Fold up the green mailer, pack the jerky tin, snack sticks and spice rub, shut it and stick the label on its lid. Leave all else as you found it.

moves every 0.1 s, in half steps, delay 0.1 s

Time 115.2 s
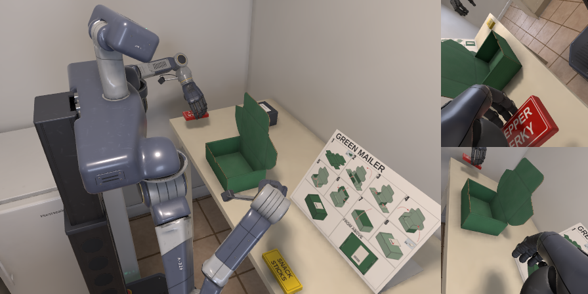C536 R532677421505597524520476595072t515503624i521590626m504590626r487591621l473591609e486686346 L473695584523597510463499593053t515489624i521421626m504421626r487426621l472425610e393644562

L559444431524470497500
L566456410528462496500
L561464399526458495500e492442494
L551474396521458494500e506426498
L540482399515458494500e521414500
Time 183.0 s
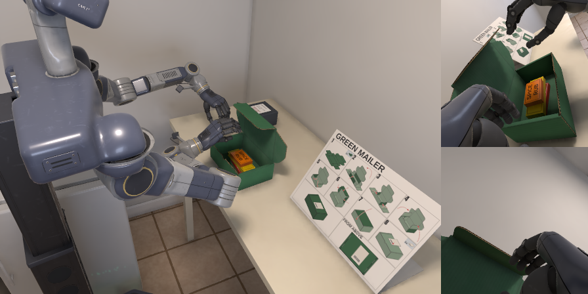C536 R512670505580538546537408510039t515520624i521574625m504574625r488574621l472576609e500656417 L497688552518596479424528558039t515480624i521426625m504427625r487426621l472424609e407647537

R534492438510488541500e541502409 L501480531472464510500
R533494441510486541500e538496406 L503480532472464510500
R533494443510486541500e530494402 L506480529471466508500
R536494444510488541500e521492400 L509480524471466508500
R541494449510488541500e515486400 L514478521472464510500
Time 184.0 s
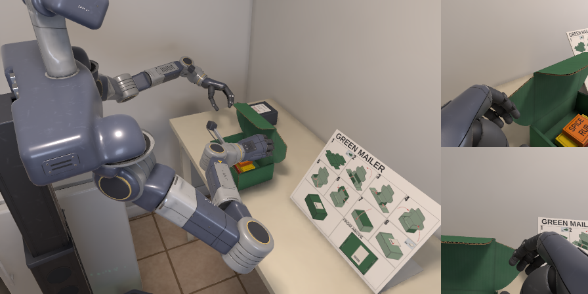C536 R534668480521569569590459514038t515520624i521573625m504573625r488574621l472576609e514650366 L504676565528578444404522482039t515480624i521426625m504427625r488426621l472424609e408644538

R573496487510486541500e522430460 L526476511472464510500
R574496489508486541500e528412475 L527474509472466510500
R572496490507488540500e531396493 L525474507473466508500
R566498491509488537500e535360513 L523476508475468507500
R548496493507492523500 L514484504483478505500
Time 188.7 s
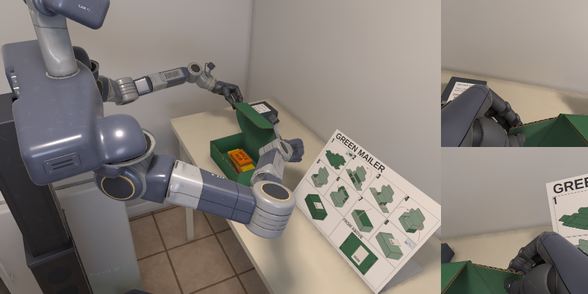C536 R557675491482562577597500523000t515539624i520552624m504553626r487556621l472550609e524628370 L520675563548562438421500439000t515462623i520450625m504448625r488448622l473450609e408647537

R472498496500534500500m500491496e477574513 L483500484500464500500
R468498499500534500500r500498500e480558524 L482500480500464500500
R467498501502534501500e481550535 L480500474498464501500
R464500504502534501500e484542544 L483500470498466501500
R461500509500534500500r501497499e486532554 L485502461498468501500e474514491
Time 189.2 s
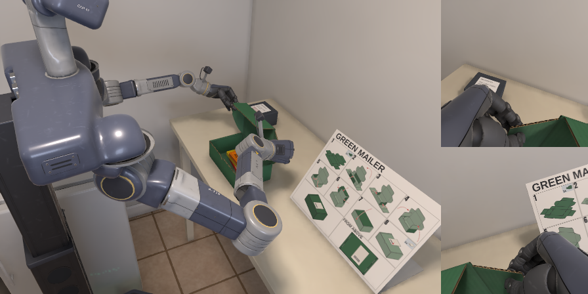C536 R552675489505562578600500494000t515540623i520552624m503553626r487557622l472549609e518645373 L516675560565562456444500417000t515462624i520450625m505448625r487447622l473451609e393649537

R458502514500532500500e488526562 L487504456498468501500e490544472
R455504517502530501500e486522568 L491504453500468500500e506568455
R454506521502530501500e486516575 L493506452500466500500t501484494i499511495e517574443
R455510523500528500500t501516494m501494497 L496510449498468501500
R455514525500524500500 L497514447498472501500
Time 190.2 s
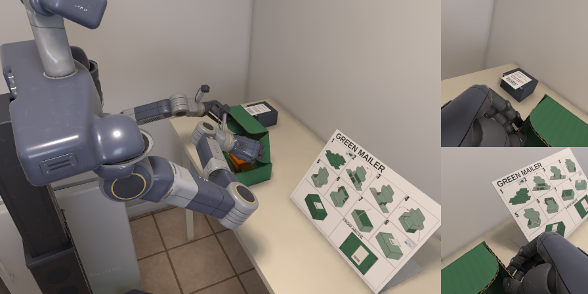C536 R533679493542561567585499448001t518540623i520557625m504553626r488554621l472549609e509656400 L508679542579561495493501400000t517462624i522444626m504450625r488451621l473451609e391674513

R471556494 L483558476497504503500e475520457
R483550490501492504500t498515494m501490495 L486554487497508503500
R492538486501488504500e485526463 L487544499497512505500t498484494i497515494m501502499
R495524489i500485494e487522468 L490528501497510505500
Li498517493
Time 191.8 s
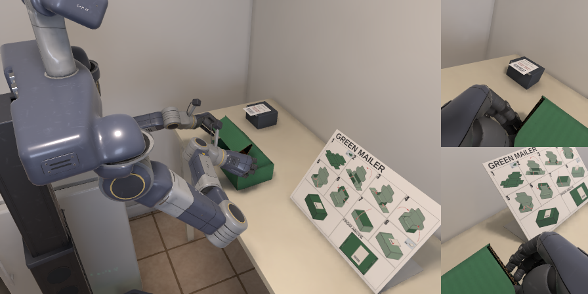C536 R527690489538561569588500452014t516531624i523562626m504558626r488560621l471556609e503665393 L501691540579561492490500401000t516463624i520445626m504449625r488451621l473451609e383678503

R474484460t499495500i499506500m500508500r499508500l499511500
R488474443t500499500i499503500m500503500r500504500l500505500e504504455
R502464441494492502500t500490500i499510500m500510500r500511500l500511500e516490448
R512458453485484504500t500484500i500515500m500515500r500516500l501513500e526478451
R514458477476476505500t500477500i500522500m500521500r500523500l500519500e532466474
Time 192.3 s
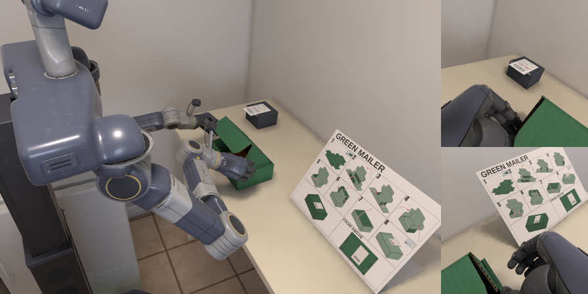C536 R523685478536563569589500454027t515526624i521569626m504568626r488569622l472570609e503666384 L501691540579561492490500401001t516463624i520445626m504449625r488451621l473451609e383678503

R511460503471470506500t500475500i500524500m500524500r500519501l500520497e539454499
R510462520467466507500i500516499r500516500l501514497e542448515
R508464527467464507500i500508499l501508497e540444524 Lt497484494i500516493
R506468529467464507500e537444529
R505470532469466507500l500502499e533442536
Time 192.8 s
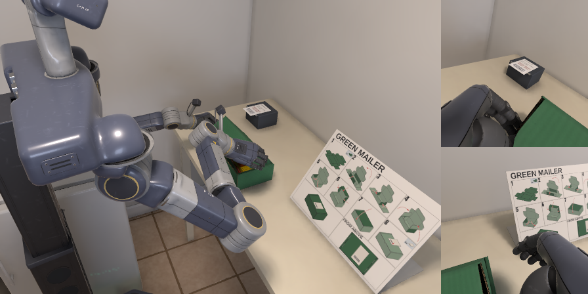C536 R525675479514582556598497481085t515497625i521597626m504597626r487596622l472596607e514654383 L501691540579561492490500401001t515463624i520446626m504449625r488451621l473451609e382678503

R503472539469466507500 Li499515494
R502476543467466507500
R500482552467466507500
R498486559469464507500 Li500516493
R497488563469464507500
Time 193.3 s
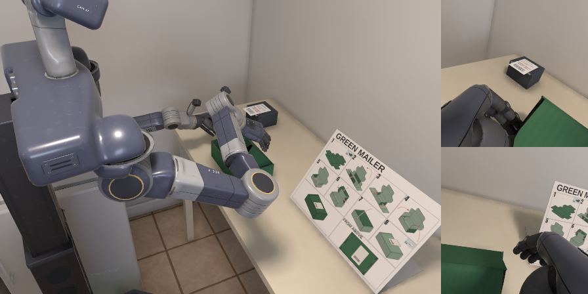C536 R525669490493596529599503514086t515496624i521597625m504597626r487598622l473596607e520638397 L501691540579561492490500401001t515463624i520446626m504449625r488451621l473451609e383678503

R498488565469466507500 Lt497484494i499515494
R498490565469466507500e476442590
R497490563469466507500 L498506499501502502500
R497492540480478504500 Li499515493m500501499
R498496513494492500500
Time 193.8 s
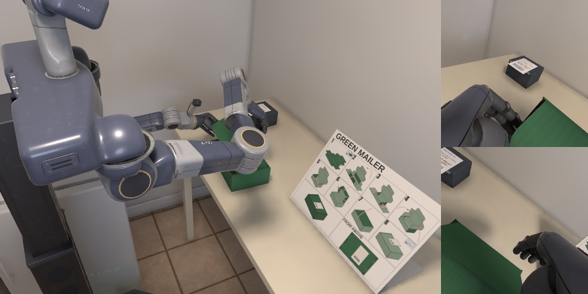C536 R525666507481598494589520542086t515496624i521597625m504597626r487598622l473596607e514624420 L502691539579561491489500401000t515463624i520447626m504450625r488451621l473451609e382678503

hold
L498506499
hold
hold
R488518493500506500500 Lt498480492i498517492m500502500r500501500
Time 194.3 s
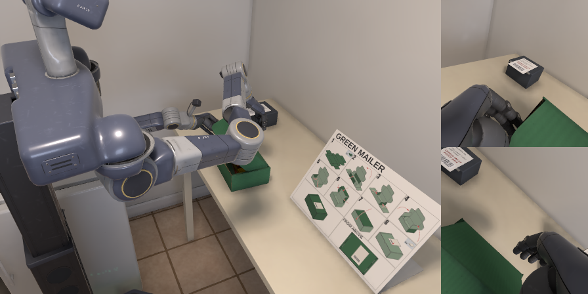C536 R524666508481598491587521545086t515496624i521597625m504597626r487598622l473596607e513622423 L502691539579561491489500401000t515463624i522447625m504449624r488451621l473451609e382678503

R478538488500510500500 Lt501468484i497523488m500506498r501503499
R477544486500512500500 Lt501465481i497525486m500507497
R477542486500514500500 Lt502464481i498527486m501508496
R475544486500514500500 Lr500501499
R478542488500512500500 Lt500473487i498521490m501506497
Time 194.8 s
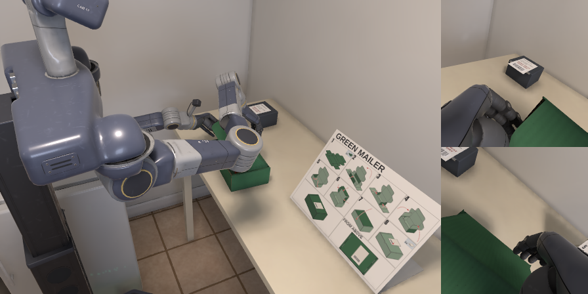C536 R520675506481598492591521537086t515496624i521597625m504597626r487598622l473596607e512628422 L502691539579561491489500401000t515462623i521447625m504450625r489453620l473451609e382678503

R487524491 L498504499t500490497i500507497m500502499
R495508495500502500500 L498500499t500501500i501499500m499500500r500498501l500499500
L499498498t500502500i501498500m499498500r500497501l500497500
Rt501502500 L500494500t500503500i500497500m499496500r500495501l500496500
L499492498t500503500i500496500m499495500r500495500l500495500
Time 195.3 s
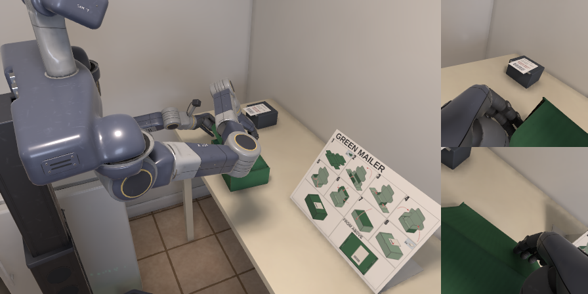C536 R517680505480598494593521532088t514495624i521598625m504598626r487598622l473596607e512632421 L501691539579561491489500401002t515464624i522445626m504449625r488452620l473450609e382678503

Rm501499499 L497490497t500508500i500490500m500488500r500490500l500485500
Rt501503501 L481490491t500509500i500492500r500491501l500487500
Rt502504501 L464488492t501506500i500497500m501494500r499491502l500493500
Ri500499500m500499500 L454482505t501513500i500492500m500491501r499486502l500491500
Rt502503501m500499501 L453478524t501517500i500485500m500484501r499482501l500487500e459476522
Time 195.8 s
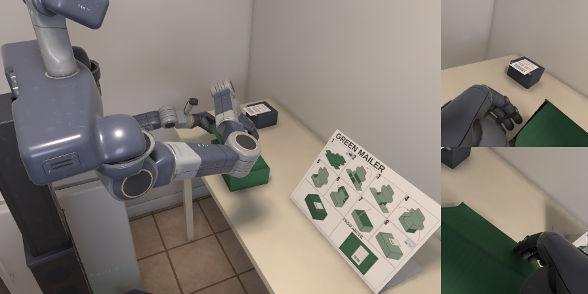C536 R517680505480598493593521531087t514496624i521598625m504598624r487598622l473596606e512632421 L498689539579561491489500401022t515473624i522436626m504437625r488441621l473435609e379678502

Ri499498501 L456472542t500518500i499480500m500481500r500478500l500482500
R498504499500500500500t500505501i499496501m500497501r500497500l500497501 L462470548t500510500m500485499l500486500
R498510501501500496500t500508501i500494501m500496501r500493500 L475480530
R499516502504500491500l500497501 L490492509r500497500l500495500
R497518503505500488500e497502505
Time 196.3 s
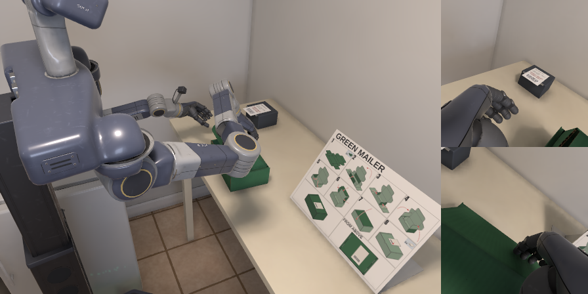C536 R517681506483598494593518531082t515499625i520596626m504596625r487595622l473592608e511632421 L487683548578561491489500401060t515491624i521417626m504416625r488416622l472416610e370671508

R497518505505500488500t500504500m500498500
R498518507505498488500
R495518505505498488500t501503500i500498500m500498500r500499500l499503499
R497516505504500486500t502504500i500497500m500498500r500498500l499502499
R497516505504500484500
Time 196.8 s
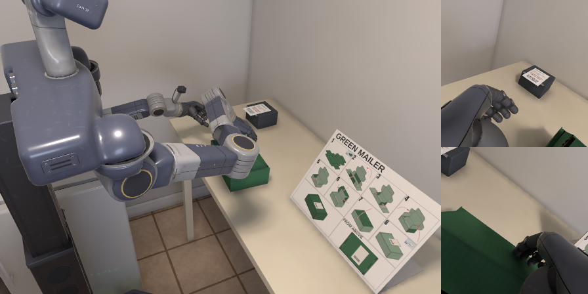C536 R517685507495600499595505532076t514503625i521594626m504594625r487591622l473589609e511633422 L487683548578562491489500401060t515491624i521416626m504416625r488415622l472413610e370671508

R497518505506500484500t502505500i500497500m500497500r500498500l499501500
R497518505506500486500i501496500m500497500r500498500l499501500
R494516502504498486500t502505500m500497500r500497500
R493514498505498488500t501505500i501496500m500497500r500497500l500499500
R493510498504500493500t501505500m500497500
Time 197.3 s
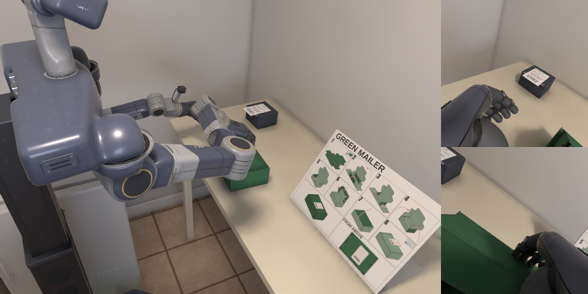C536 R517689509510599503594490532071t515505625i521591625m504591625r487588622l472589609e509636423 L487683548578562491489500401060t515491624i521416626m504416625r488415622l472413610e370671508

Rt501505500i500496500m500497500r500499500l500498500
Rt501505500i500496500m500496500
Rl500499500
hold
hold
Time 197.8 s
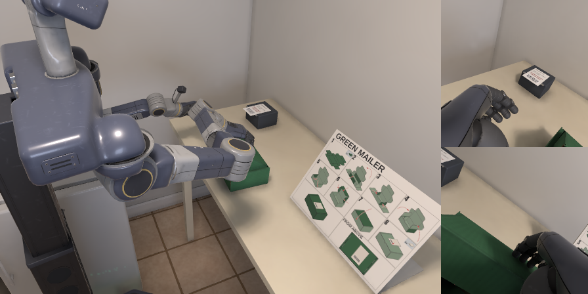C536 R517690509514599505594485531068t514507625i521589625m504590625r487587622l472587609e509636423 L487683548578562491489500401060t515491624i521416626m504416625r488415622l472413610e370671508

R491516496502498491500t501503500m500497500
R484528494505498482500t500501500i500499500m500499500
R479532493506500486500t500499500i500501500m500501500r500501500l500501500e489514505
R481530493503500495500
R488518495496498514500t500499500i500501500m500501500r500502500l500501500
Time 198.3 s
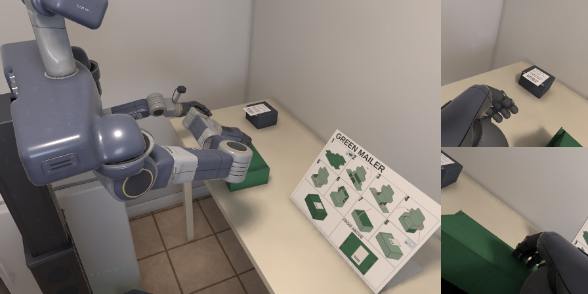C536 R515693508524597508592475531070t514506625i520591625m503591625r487588622l472587609e507639423 L487683548578562491489500401060t515491624i521416626m504416625r488415622l472413610e370671508

R495508497490498530500l500501500
R499502498488500537500l500501500
R501504498486500539500m501498501l500501500
R502508499487498541500m501497501
R502510499488498539500t500503500
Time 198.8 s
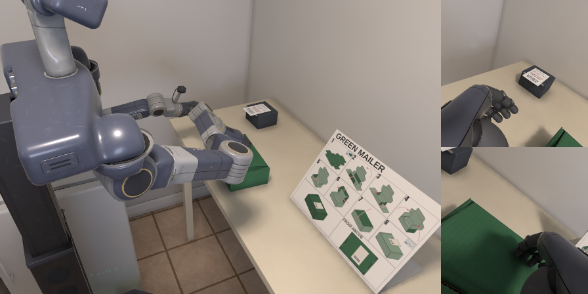C536 R513695508502600500595498532076t514503624i520592625m503595624r487589622l472589609e508639423 L487683548578562491489500401060t515491624i521416626m504416625r488415622l472413610e370671508

R502508499493500525500m501496501
Rm501496501
R495502497t500499500m501496501
Rt500499500m501496501
R496496495e504492499
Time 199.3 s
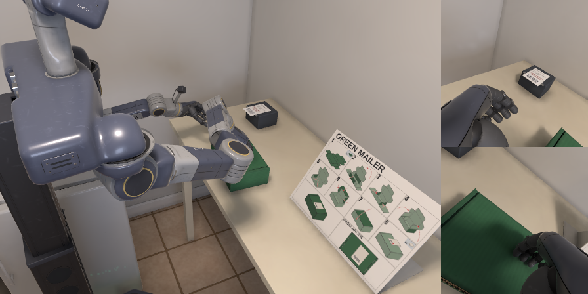C536 R513696508485599495594516531072t514505624i520592625m504592625r487590622l472589609e507639423 L487683549578562491489500401060t515491624i521416626m504416625r488415622l472413610e370671508

R498462484e516480491
R499420475t500499500r500502500l500502499e525468485
R498402471m500501500l500504499e525462485
R496406472t500498500
R497442482
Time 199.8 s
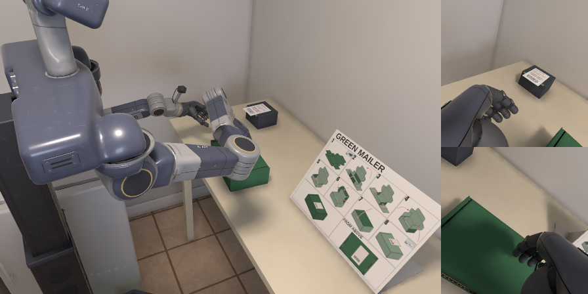C536 R513683504484599495593517532071t514504624i520592625m504590626r487591622l473589609e512633420 L487683549578562491489500401060t515491624i521416626m504416625r488415622l472413610e370671508

R498480494t501499500i501499501
L499500498
hold
R499498496
hold
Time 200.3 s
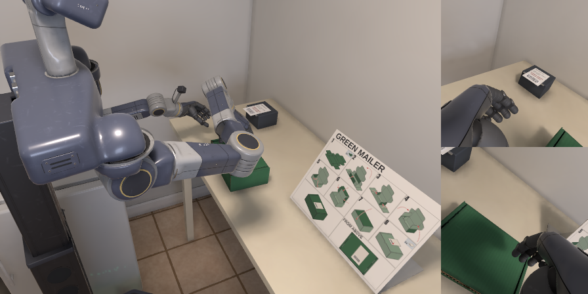C536 R512676502484599495593517532073t515503624i521591626m504591626r487591622l472591609e513630420 L487683549578562491489500401060t515491624i521416626m504416625r488415622l472413610e370671508

R509500474502490499500t500505500i500497500m500495500r500495500l500495501 L500490508501506504500t500490500i500507499m500508500r500508500l500507500
R529502440503472497500l500495501 L505476532506516513500t500487500i500511499m500512500r500512500l500511500
R544504413505460496500l500496500e544520385 L508466550509522516500t500487500i500512500m500512500r500512500
R547506403505456496500t500504500i500497500m499495500r500495500l499501499e538516371 L510462557511524518500t500497500i500501500m501500500r500505500l500505499
R545506404505456496500t500504500i500497500m499495500r500495500l499503498e523516371 L507462560513524517500t501485497i500507499m500503499r500504500l500505500
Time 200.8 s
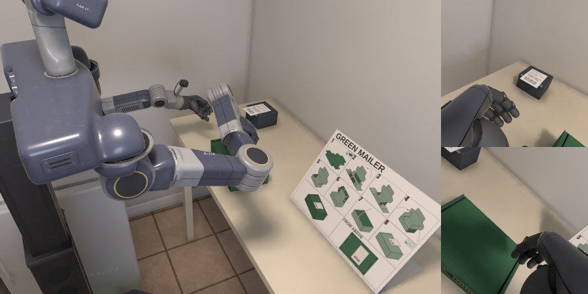C536 R518676492487599494586514548065t515507624i521588626m505586626r487587622l473583611e519633405 L488679555572568486479502402039t515480624i521426625m504426625r488426622l472423610e369660521

R544506406505456496500t500504500i500497500m500495500r500495500l499505498e509518373 L502464566516524512500t500498500i500503500m500504500l500504500
R544504406505456496500t500504500i500497500m500495500r500495500l499508498e497516374 L498470571519522509500t500498500m500504500l500503500
R544504406505456496500t500504500i500497500m500494500r500495500e484518380 L497474576521522507500i500498501m500500501
R546504406505456496500t500504500i500496500m500494500r500495500e476512386 L495480576524520504500t501486497i500507499m500502500
R548504405505456496500t500504500i500496500m500494500r500495500 L495484576527518501500t500501500i500501500m500502500
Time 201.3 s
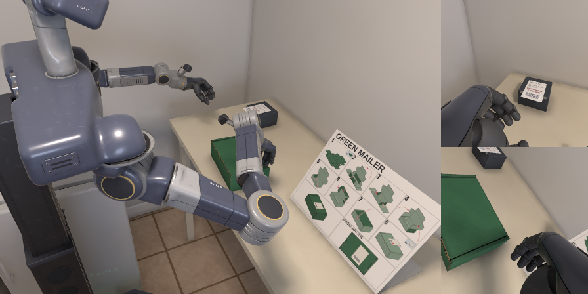C536 R531678466493600495560508580053t515513624i521584626m504579626r487579622l472588610e521637370 L489672574560578482457513411031t515475624i521430625m504429625r488430622l472428609e370633538

R548506405505456496500t500504500i500496500m500494500r500495500 L492486575526516497500t500493498i500506499m500503499
R546506406505456496500t500504500i500495500m500494500r500495500 L490488576527514494500t499508501i500497500m500501500
R546504406505456495500t500504500i500494500m500494500r500494500 L490492574529514492500t500505501
R546504406505456495500t500504500i500494500m500494500r500494500e470504452 L489496570528512490500m500499501
R535504427505464496500t500504500i500494500m500494500r500494500 L490500551523508491500t500503501
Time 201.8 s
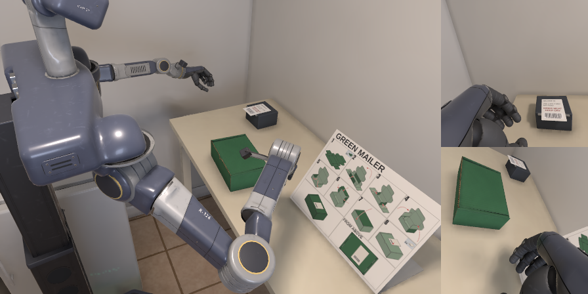C536 R544679441498600498523502597040t515518624i521577626m504569626r487572622l472590609e511641346 L487668596560579493445536424026t515473623i521432625m504431625r488430622l472428609e375635539

R517500464t500504500i500493500m500494500r500494500
R502500491t500504500i500493500m500494500r500494500 L499498502504502499500
Rt500504500i500493500m500494500r500494500 L498498499
Rt499504500i500493500m500494500r500494500
Rt499504500i500493500m500494500r500494500
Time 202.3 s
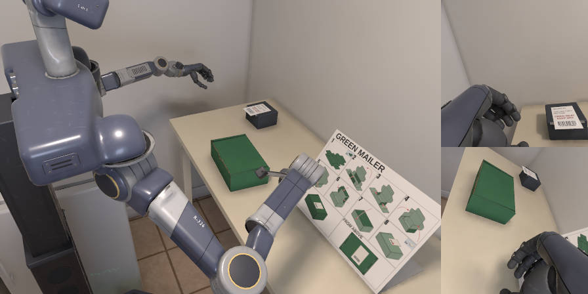C536 R549680432500600501507499600024t516524625i521567626m504560626r487562622l472590609e508642342 L486668603563577498443545431030t515476624i521431625m504431626r488430622l472428609e378643537

Rt500505500i500493500m500494500r500494500
Rt500505500i500493500m500494500r500494500 B504500494
Rt500505500i500493499m500496499r500494500 B515500481
Rt500505500i500493499 B527499465
Rt500505500i500494500 B535499455
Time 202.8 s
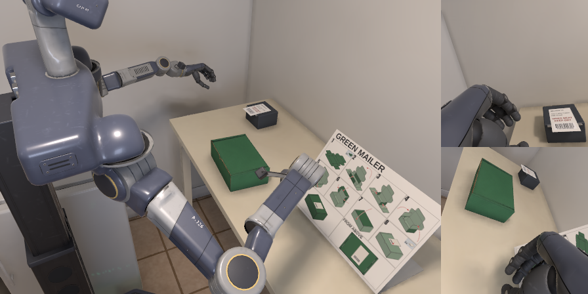C536 R550679429500600501510499600008t515531625i521556626m504551626r487553622l472590609e508641341 L491667602564577497442545432030t515476624i521431625m504431626r488430622l472428609e384643539

Rt500505500 B535499455
Rt500505500 B528499465
Rt500505500 B515499481
Rt500505500
Rt500505500
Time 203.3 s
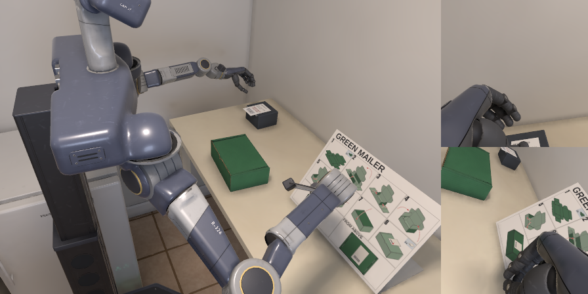C536 R568681418499600500523500597000t515538625i521551626m504551625r487551622l472590609e511641334 L534670596561578488433544441030t515476624i521431625m504431626r488430622l472428609e414643548

Rt501507497i499496498m500498499
Rt502519492i499489495m501495498l501499500
Rt504530484i498483492m501492496
Rt503521490i498487494m500495497
Rt502510496i499493497m500498499l500499500
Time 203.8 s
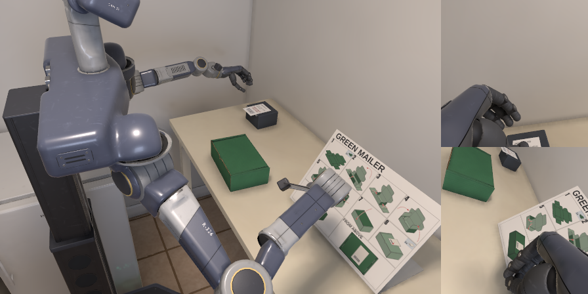C536 R565680417500600500523500597000t515544623i522550625m505549624r487551622l472589609e511641335 L530668596562577488433545441030t515476624i521431625m504431626r488430622l472428609e414643548

Rt501500499i500497499m499500500
Rt501498500i502498499m500501501
Rl500499500
L495518495512498497500
L488540493529496492500
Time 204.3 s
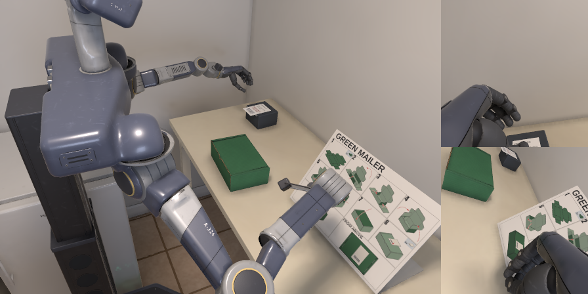C536 R565680417500600501523499597000t514542623i522551625m504549625r487551622l472588609e511641334 L530668596562577489433545441030t515476624i521431625m504431626r488430622l472428609e413643548

Rl500499500 L478552490538496489500
Rm500499500 L474552489538494487500
L476552488538494487500
Ri499498500 L476554490538494489500
Rt500502500l500499500 L479558491539496491500
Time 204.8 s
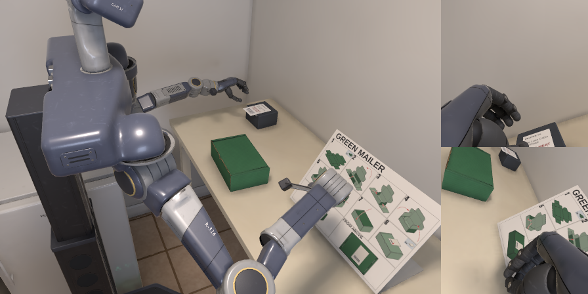C536 R565680417500600501523499597000t514542623i522551625m504549625r487551622l472586609e511641334 L526680595570570515442568456030t515476624i521431625m504431626r488430622l472428609e412667530

L477558492541496490500
Ri500497499 L481544493531496491500
Rt501502499 L489518499515496496500
L494500502
hold
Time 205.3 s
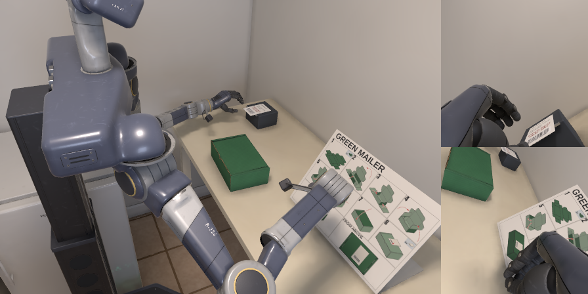C536 R566680417500600501523499597000t514541624i522551626m504549625r487551622l472585609e511641334 L521692594574557536449582475030t515476624i521431625m504431626r488430622l472428609e422680511

hold
L509504504
L524516512
L532524518
L534528517
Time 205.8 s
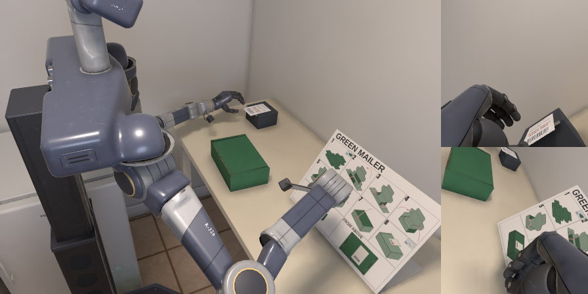C536 R565680417500600501523499597000t515541623i522551626m504549625r487551622l472585609e511641334 L524694596574557536449582475030t515476624i521431625m504431626r488430622l472428609e425679513

L534526517
L534526517
L524518512
L509506504
L499498498
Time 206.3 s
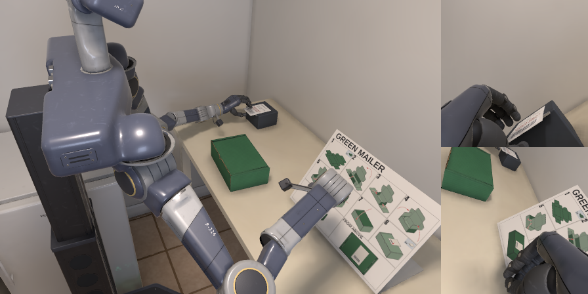C536 R565680417500600501523499597000t515541623i522551626m504549625r487551622l472585609e511641334 L533701600574557536449582475030t515476624i521431625m504431626r488430622l472428609e436675519

Rt501503500i499497499 Lt500499500i500499501m500501500r500501500l500501500
Lt500495500i500503501m500506500r500505500l500505500
hold
Lt500495500i500506500m500506500r500505500l500505500
Ri500497499 Lt500496500i500507500m500506500r500506500l500505500
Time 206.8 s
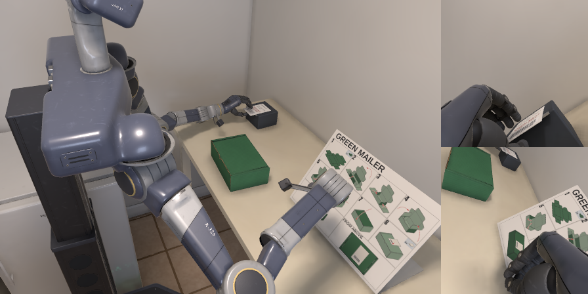C536 R565680417500600501523499597000t514541624i521551626m504549625r487551622l472585609e511641334 L533701600574557537449582475024t515472624i521433626m504435626r488434622l472432609e436675519

Lt500496500i500507500m500506500l500505500
Lt500496500i500507500m500506500r500506500l500505500
Lt500496500i500507499m500506499r500506500l500505500
Lt500496500i500507499m500506499r500506500l500505500
Lt500496500i500506500m500506500r500506500l500505500
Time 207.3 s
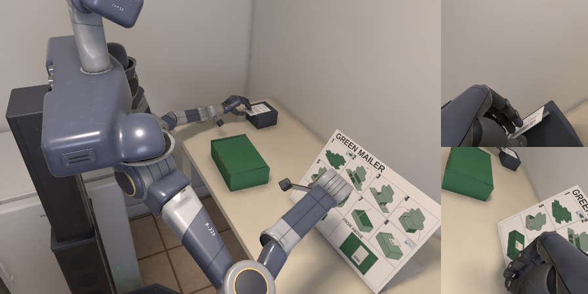C536 R565680417500600501523499597000t515542624i522551626m504549625r487551622l472585609e511641334 L533701600574557537449582475009t515467624i521442626m504443626r488442622l472439609e436675519

Lt500495500i500505500r500506500l500506500
Lt500495500m500499500
Ri500498499 Lt500496499m500502499r500506500l501507500
Lt501491497i500505498m500504498
Lt501486495i500508497m501506498r500503499
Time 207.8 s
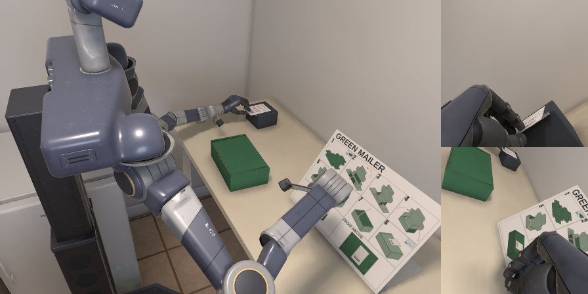C536 R565680417500600501523499597000t515542624i522551626m504549625r487551622l472585609e511641334 L533701600574557537449582475003t515464625i521447626m504446626r488449622l472447609e436675519

Lt501484494i500508497r500503498
Ri499497499 Lt501484495i499508497m501506498r501504498
Lt501486495r501504498
Li499509496m500506497
Li499509497
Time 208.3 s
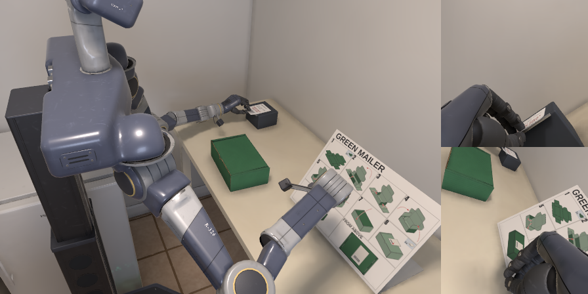C536 R565680417500600501523499597000t515542624i521551626m504549625r487551622l472585609e511641334 L533700600574556537449583476000t515462624i521449626m505448626r487451622l473451609e436675519

L498500499
L495490497e488500503
L493480496e482502501
Rt500502499 L491468496e481504499
L490452495e477504500
